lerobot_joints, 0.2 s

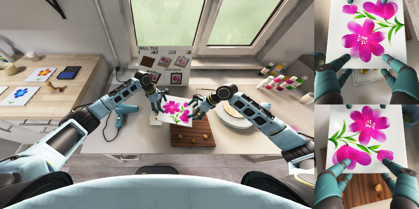R joints 25 56 -36 107 77 -74 45, 453 -208 114, 10 43 -90, 98 -22 0, 69, tips 19 -43 131, 19 42 131, -19 43 131, -19 -43 131. L joints 52 14 -58 75 70 -82 35, 493 -29 113, -10 -43 -90, -98 22 1, 70, tips 19 43 131, 19 -43 131, -19 -43 131, -19 43 131. Torso joints 724. Base. Head 0 55. Camera 127 -1 653, 57 0 -82, 0 -100 0
{"right_j1.pos": 25.3, "right_j2.pos": 55.7, "right_j3.pos": -36.1, "right_j4.pos": 107.0, "right_j5.pos": 77.2, "right_j6.pos": -74.2, "right_j7.pos": 44.6, "right_grip.pos": 62, "right_thumb_x.pos": 18.6, "right_thumb_y.pos": -42.9, "right_thumb_z.pos": 131.2, "right_index_x.pos": 18.6, "right_index_y.pos": 42.4, "right_index_z.pos": 131.3, "right_middle_x.pos": -18.6, "right_middle_y.pos": 43.2, "right_middle_z.pos": 131.1, "right_ring_x.pos": -18.6, "right_ring_y.pos": -42.6, "right_ring_z.pos": 130.8, "left_j1.pos": 51.6, "left_j2.pos": 13.9, "left_j3.pos": -58.3, "left_j4.pos": 75.0, "left_j5.pos": 70.1, "left_j6.pos": -81.6, "left_j7.pos": 35.0, "left_grip.pos": 63, "left_thumb_x.pos": 18.9, "left_thumb_y.pos": 42.8, "left_thumb_z.pos": 130.8, "left_index_x.pos": 18.6, "left_index_y.pos": -43.2, "left_index_z.pos": 131.0, "left_middle_x.pos": -18.6, "left_middle_y.pos": -43.2, "left_middle_z.pos": 130.9, "left_ring_x.pos": -18.6, "left_ring_y.pos": 42.6, "left_ring_z.pos": 131.0, "t1.pos": 723.8, "forward.pos": 0.0, "left.pos": 0.0, "turn_left.pos": 0.0, "pan.pos": -0.1, "tilt.pos": 55.0}

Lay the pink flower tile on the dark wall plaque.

{"right_j1.pos": 23.1, "right_j2.pos": 57.3, "right_j3.pos": -35.0, "right_j4.pos": 106.8, "right_j5.pos": 80.1, "right_j6.pos": -72.3, "right_j7.pos": 40.2, "right_grip.pos": 62, "right_thumb_x.pos": 18.6, "right_thumb_y.pos": -43.4, "right_thumb_z.pos": 131.0, "right_index_x.pos": 18.6, "right_index_y.pos": 42.8, "right_index_z.pos": 131.3, "right_middle_x.pos": -18.6, "right_middle_y.pos": 43.9, "right_middle_z.pos": 131.6, "right_ring_x.pos": -18.6, "right_ring_y.pos": -45.7, "right_ring_z.pos": 131.8, "left_j1.pos": 49.5, "left_j2.pos": 12.8, "left_j3.pos": -59.3, "left_j4.pos": 78.2, "left_j5.pos": 68.1, "left_j6.pos": -79.1, "left_j7.pos": 40.3, "left_grip.pos": 63, "left_thumb_x.pos": 18.8, "left_thumb_y.pos": 43.0, "left_thumb_z.pos": 130.8, "left_index_x.pos": 18.6, "left_index_y.pos": -43.5, "left_index_z.pos": 130.5, "left_middle_x.pos": -18.6, "left_middle_y.pos": -45.4, "left_middle_z.pos": 131.1, "left_ring_x.pos": -18.6, "left_ring_y.pos": 44.6, "left_ring_z.pos": 131.9, "t1.pos": 723.9, "forward.pos": 0.0, "left.pos": 0.2, "turn_left.pos": 0.0, "pan.pos": 0.1, "tilt.pos": 54.9}
